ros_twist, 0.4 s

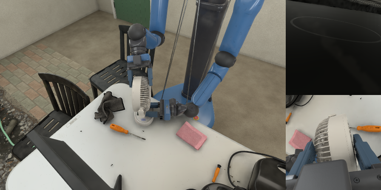R 548 -9 220, 58 49 -65, 55 -83 -14, 75. L 547 5 46, 55 -84 -2, 84 55 0, 43. Camera 951 348 754, -50 -44 -75, -61 79 -6

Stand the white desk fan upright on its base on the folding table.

right_twist: {linear: {x: 0.001, y: 0.002, z: -0.005}, angular: {x: 0.00, y: 0.01, z: -0.01}}
right_gripper: {position: 0.066}
left_twist: {linear: {x: -0.001, y: 0.001, z: -0.002}, angular: {x: 0.00, y: -0.01, z: 0.00}}
left_gripper: {position: 0.065}
